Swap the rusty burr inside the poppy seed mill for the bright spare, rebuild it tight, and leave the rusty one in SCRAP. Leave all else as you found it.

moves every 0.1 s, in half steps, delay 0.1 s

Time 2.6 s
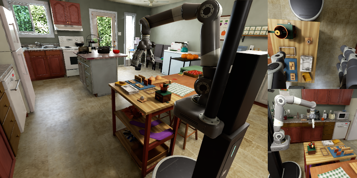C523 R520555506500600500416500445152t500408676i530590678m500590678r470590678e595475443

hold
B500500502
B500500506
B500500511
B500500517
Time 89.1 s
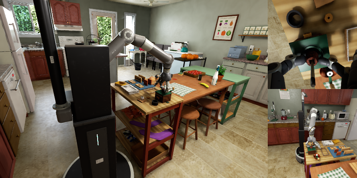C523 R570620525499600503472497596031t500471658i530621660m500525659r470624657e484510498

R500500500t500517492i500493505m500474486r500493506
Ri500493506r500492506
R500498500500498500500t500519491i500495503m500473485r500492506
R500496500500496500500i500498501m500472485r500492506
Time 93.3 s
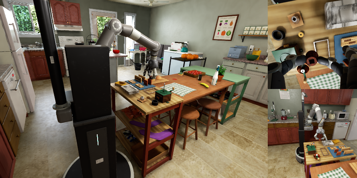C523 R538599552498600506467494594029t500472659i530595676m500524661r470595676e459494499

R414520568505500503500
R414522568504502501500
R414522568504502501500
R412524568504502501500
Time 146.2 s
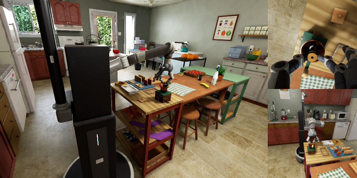C523 R570599525500600500424500565024t500475675i530595676m500522678r470595676e476561532

Rt500507498m500489497
Rt500499500m500499500
R500498500500498500500t500498500m500501500
R500500500500490500500t500498500m500503500
R500500498500452500500t500497500m500504500
R500500498500412500500t500497500
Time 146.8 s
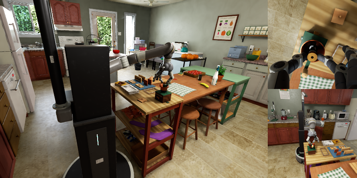C523 R570599525500600500419500558029t500473676i530595676m500525678r470595676e476558532

R500498500500394500500i500505497m500503500r500505497e488452498
R500498500500392500500t500498500i500517491m500502500r500516491
R500500500500392500500i500520488m500502500r500520488
R498498500500392500500i500516490r500519488
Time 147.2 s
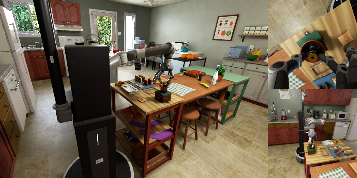C523 R570599525500600501402500482035t500470676i530606671m500528678r470604671e473546531

R498498500500394498500t500499500i500513490r500515489e490452489
R500498500500394498500i500510492
R500500500500392500500i500507494r500506495
R500498498500394500500i500504496
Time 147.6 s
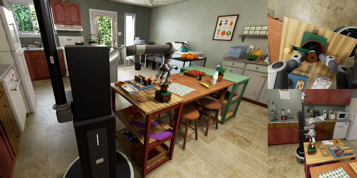C523 R570599525500600501448500415037t500469676i530622660m500529678r470622659e472535527

R500498500500394498500e496458482
R498498500500392498500
R498500500500392500500
R500500498500394500500
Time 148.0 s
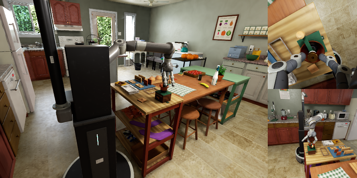C523 R570599525500600500528500404037t500469676i530624657m500529678r470624657e472524522

R502498500500394500500
R500498500500394500500e504466471
R500498498500394500500
R498500500500392500500
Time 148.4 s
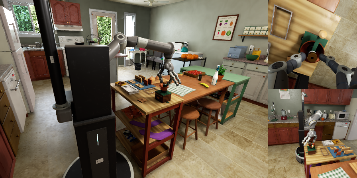C523 R570599525500600500590500456037t500469676i530624657m500529678r470624657e473516515

R500500500500392500500
R500500500500394500500
R500498500500394500500e506478473
R500498500500392500500
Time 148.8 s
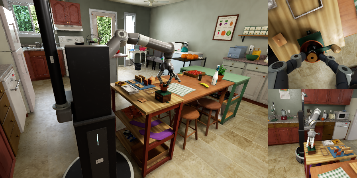C523 R570599525500600500593501537037t500469676i530624657m500529678r470624657e475510508

R500500500500394500500
R500500500502394500500
R498500498500394500500
R500498498500392500500
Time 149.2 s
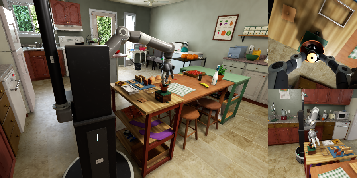C523 R570599525500600500535500594037t500469676i530624657m500529678r470624657e478505500

R500500500500392500500
R500500500500394500500e509492477
R500500500500394500500
R500498500500400500500
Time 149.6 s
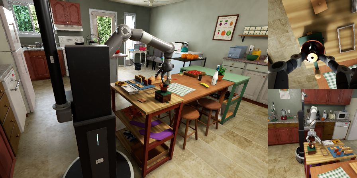C523 R570599525500600500455500589037t500469676i530624657m500529678r470624657e480503494

R500498500500438500500
R500500500
hold
hold
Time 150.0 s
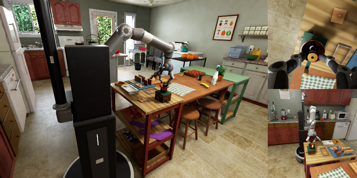C523 R570599525500600500425500566037t500469676i530624657m500529678r470624657e481503492

Rt500504500m500495500
Rt500505500
R498500500500502500500m500495500
R500500500500506500500t500505500m500495500
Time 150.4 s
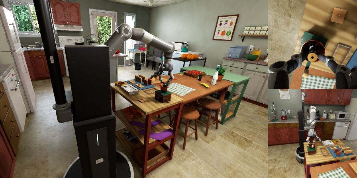C523 R570599525500600500425500566030t500472676i530624657m500525678r470624657e481503492

R500500500500518500500t500505500m500495500
R500500500500534500500t500503499i500500501m500495498
R500500500500564500500t500508497i500497503m500486495r500495505
R500500500500592500500t500513495i500493506m500478491r500493506
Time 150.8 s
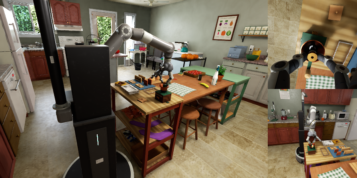C523 R570599525500600500441500581026t500474676i530625657m500524678r470624657e480503494

R500500500500604500500t500514495i500493506m500477491r500493506
R500500500500606500500t500515495i500492506m500476491r500492506e486512532
R500498500500606500500i500492506m500477491r500492506
R500500500500604500500i500492506r500492506
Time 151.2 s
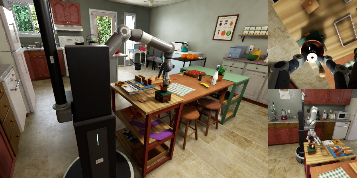C523 R570599525500600500516500599024t500475676i530616664m500522678r470615665e478506501

R498500500500604500500i500492505r500492505
R498498500500606500500i500492505r500492505
R500498500500606500500i500492505e486522534
R498500500500604500500i500492505r500494503
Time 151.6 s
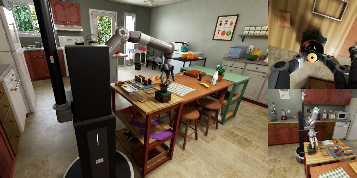C523 R570599525500600500583500556024t500475676i530606670m500522678r470605671e475510507

R498500500500604500500i500492504
R500500500500604500500
R500500500500606500500r500496502
R500498500500606500500i500497501r500495502e491536536
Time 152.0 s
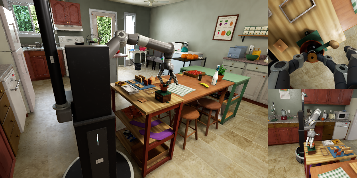C523 R570599525500600500598500478024t500475676i530597675m500522678r470600674e473515514

R500500502500604500500
R500500502500604500500
R500498500500604500500
R500500500500604500500
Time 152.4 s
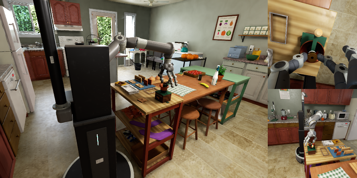C523 R570599525500600500551500414024t500475676i530595676m500522678r470595676e472524521

R500500502500606500500e498548531
R500500500500606500500
R500500500500604500500
R500500500500604500500
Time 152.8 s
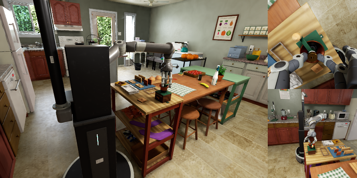C523 R570599525500600500473500404024t500475675i530595676m500522678r470595676e471534527

R502500500500606500500e506552517
R500500500500606500500
R500500500500604500500
R502500500502604500500e512554511
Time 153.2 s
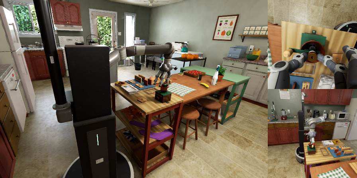C523 R570599525500600500411500454024t500475676i530595676m500522678r470595676e472545531

R500500500502606500500
R500500500500606500500
R500500498500604502500
R500500500500596500500e514548500
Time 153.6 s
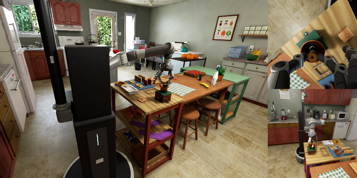C523 R570599525500600500406500533024t500475676i530595676m500522678r470595676e475556532

R500500500500560500500
hold
hold
R500498500500500500500
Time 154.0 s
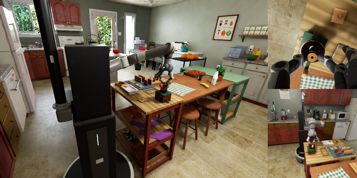C523 R570599525500600500424500565024t500475676i530595676m500522678r470595676e476560532

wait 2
Rt500511496m500482494r500499500
R500500500500498500500t500504499m500494498r500499500
Rt500499500m500501500r500501500
R500500500500490500500t500498500m500502500r500501500
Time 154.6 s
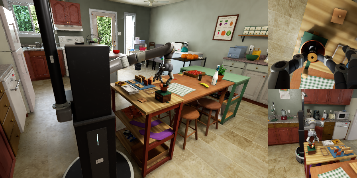C523 R570599525500600500423500564025t500475676i530595676m500523678r470594676e476560532

R500500500500452500500t500497500m500503500
R500500500500412500500t500496500m500504500
R498498498500394500500t500495500i500514493m500505500r500514492e486452498
R498498498500392500500t500497500i500520489m500503500r500519489
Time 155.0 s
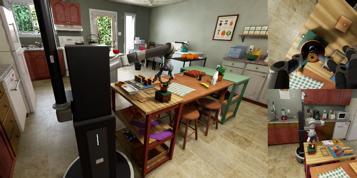C523 R570599525500600500403500523033t500471676i530595676m500527678r470596676e474552532

R500498500500392500500i500522486r500522486
R500498502500392498500i500515489r500516489
R500500500500394498500i500510492r500511492e491456491
R500498500500394500500i500506495r500506495
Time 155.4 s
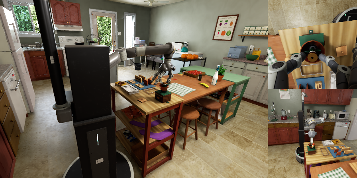C523 R570599525500600500418500443037t500469676i530619662m500529678r470620661e472541530

R500498498500394500500i500504497
R500498498500394500500r500501498
R498498500500392500500i500501499r500503497e497456478
R500500500500392500500r500505496
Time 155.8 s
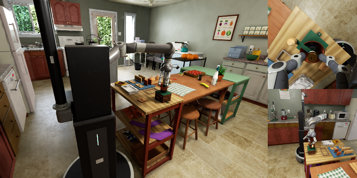C523 R570599525500600500486500401037t500469676i530625657m500529678r470621660e472530525

R500500500500394500500r500503497
R500498500500394498500i500503497r500503497
R498498500500394498500r500501499
R498500500500394500500e504466473
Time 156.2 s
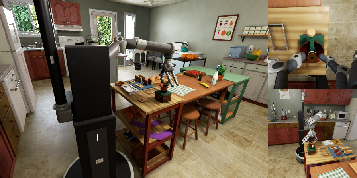C523 R570599525500600500564500423037t500469676i530622660m500529678r470624657e472520518

R500500498500392500500
R500500500500392500500
R500498500500394500500
R500498500500394500500
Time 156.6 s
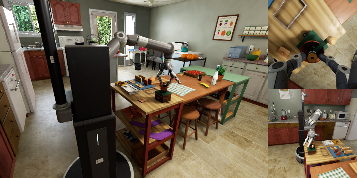C523 R570599525500600500600500496037t500469676i530622659m500529678r470625657e474512511

R500498500500394500500
R500498498500394500500e510482472
R500500498500392500500
R498500500500392500500
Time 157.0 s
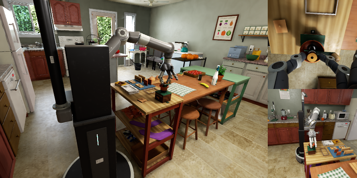C523 R570599525500600500570500571037t500469676i530622659m500529678r470625657e476508504

R500500500500394500500
R500500500500394500500
R500500500500392500500
R500498500500394500500
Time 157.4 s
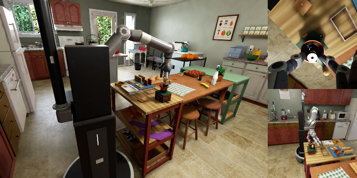C523 R570599525500600500494500600037t500469676i530622659m500529678r470625657e479504497

R500498500500394500500
R500500500500400500500
R500500498500438500500
R500500498
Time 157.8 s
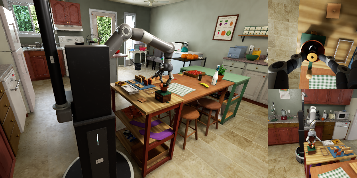C523 R570599525500600500427500568037t500469676i530622659m500529678r470625657e481502491

hold
hold
Rt500504500i500503498m500495500
Rt500505500m500494500
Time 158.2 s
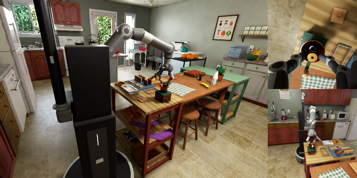C523 R570599525500600500425500566037t500469676i530622659m500529678r470625657e481502491

R500500500500502500500t500505500
R500500500500506500500t500505500m500494500
R500500500500518500500t500502500m500499500e494502513
R500500500500534500500t500505498i500498502m500490496r500497502
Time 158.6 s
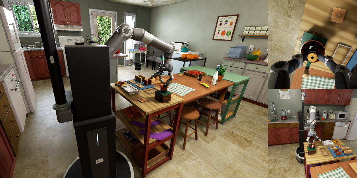C523 R570599525500600500428500569027t500474676i530624657m500524679r470625657e481503492

R500500500500564500500t500510496i500493506m500481493r500493506
R500500500500592500500t500515494m500476490r500493506
R500500500498604500500i500492506r500492506
R500498500500606500500t500515495i500492506m500476491r500492506
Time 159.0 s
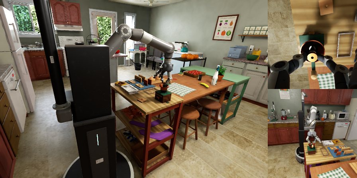C523 R570600525500600500475500597024t500475675i530619662m500522678r470619662e479505497

R500498500500606500500i500492506r500492506
R500498500500604500500i500492505m500477491r500492505
R500498500500604500500i500492505r500492505
R498498500500606500500i500492505r500492505e485520536
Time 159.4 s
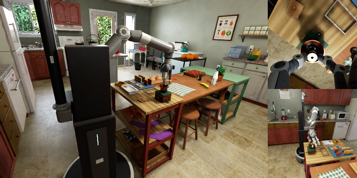C523 R570599525500600500553500584024t500475675i530609669m500522678r470608669e477507503

R500498500498606500500i500492505r500492505
R498498500498604500500i500492505r500492504
R498498500500604500500
R500498500500604500500
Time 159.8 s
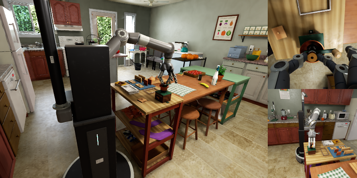C523 R570600525500600500598500519024t500475675i530600675m500522678r470599675e474512511

R500500500500606500500i500499500r500497501
R500498500500606500500e489534536
R500498500500604500500
R500500500500604500500i500498500
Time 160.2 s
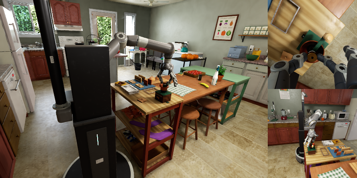C523 R570600525500600500581500441024t500475676i530597675m500522678r470595676e472520518

R500498500500604500500
R500498500500604500500
R500500502500606500500e496546529
R500500500500606500500
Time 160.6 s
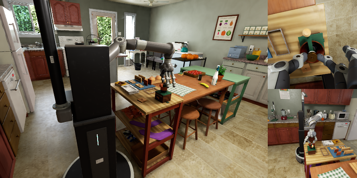C523 R570600525500600500513500401024t500475676i530595676m500522678r470595676e471529525

R500498500500604500500
R500498500500604500500e503550522
R500500500500606500500
R500500500500606500500
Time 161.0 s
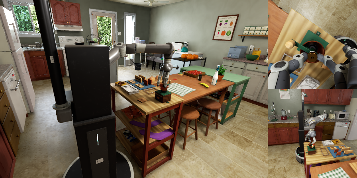C523 R570600525500600500437500422024t500475675i530595676m500522678r470595676e472540530

R500498500500604500500
R500498500500604500500e512554511
R500500500500606500500
R500500500502606500500
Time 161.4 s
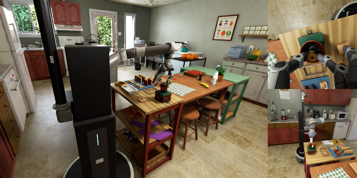C523 R570600525500600499400500493024t500475675i530595676m500522678r470595676e473551532

R500498500502604500500
R500498500500596500500
R500500500500560500500e512532498
hold
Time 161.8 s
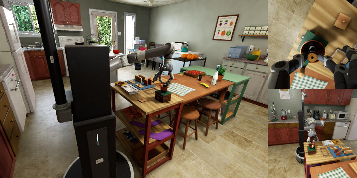C523 R570600525500600500422501562024t500475676i530595676m500522678r470595676e476560532

hold
hold
R500498500t500507498m500488496
Rt500499500m500499500
R500498500500498500500t500498500m500501500
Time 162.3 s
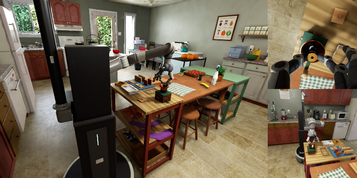C523 R570600525500600500424500564025t500474676i530595676m500523678r470595676e476560532

R500500500500490500500t500498500m500502500
R500500500500452500500t500497500m500503500
R500500500500412500500t500495500i500508496m500505500r500508496
R500498498500396500500t500496500i500518490r500516491
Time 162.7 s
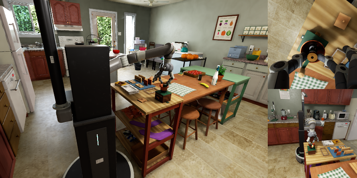C523 R570600525500600500406500533032t500471676i530597675m500526678r470596675e475555532

R500498498500394500500t500498500i500520488r500517490e487454496
R498498500500394500500i500518488r500516490
R498500500500394498500i500513491r500512492
R500498500500394498500i500508494r500510492
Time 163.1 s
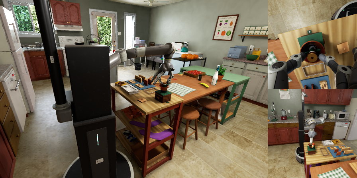C523 R570600525500600501412500453037t500469676i530620661m500529678r470617663e472543531

R500498500498394500500i500504496r500507494
R500498500500394500500i500502498r500505496e498454482
R500500500500394500500
R500500500500394498500
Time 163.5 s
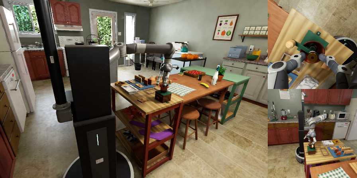C523 R570600525499600500475500403037t500469676i530624657m500529678r470625657e472532526

R500498500500394500500
R498498498500394500500
R500498500500400500500e501464476
R498498500500440500500
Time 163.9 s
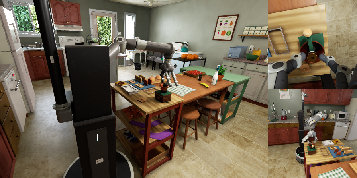C523 R570600525500600500553500415037t500469676i530625657m500529678r470625657e472522520

R500500500500482500500
hold
hold
hold
R500500500500500500500
